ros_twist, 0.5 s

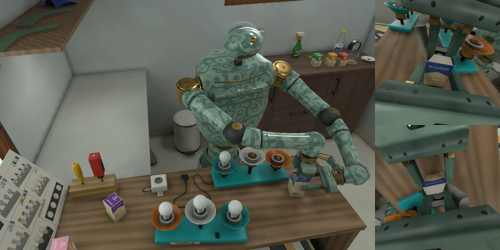R 515 113 87, 0 -1 -100, 92 -39 1, 25. L 522 130 64, -40 -84 -37, -90 44 -1, 54. Base. Camera 1064 -539 949, -76 22 -61, 31 95 -3

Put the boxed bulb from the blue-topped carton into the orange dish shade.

right_twist: {linear: {x: -0.015, y: 0.009, z: 0.213}, angular: {x: 0.00, y: 0.00, z: 0.00}}
right_gripper: {position: 0.020}
left_twist: {linear: {x: 0.000, y: 0.000, z: 0.000}, angular: {x: 0.00, y: 0.00, z: 0.00}}
left_gripper: {position: 0.052}
cmd_vel: {linear: {x: 0.000, y: 0.000}, angular: {z: 0.000}}
